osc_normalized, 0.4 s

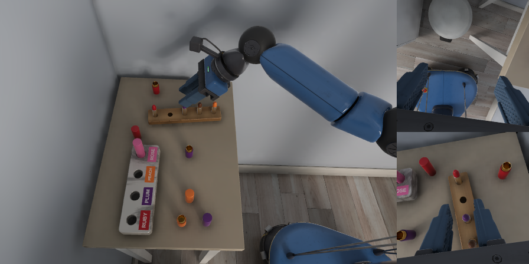R 528 -561 96, 65 -10 -75, -15 -99 0, 32. L 519 -64 130, 7 -8 -99, -10 -99 7, 94. Camera 593 -148 612, -13 -50 -86, -98 18 5

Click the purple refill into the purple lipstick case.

[-0.007, -0.004, -0.085, 0.000, 0.000, 0.000, 0.32, 0.000, 0.000, 0.000, 0.000, 0.000, 0.000, -1.00]
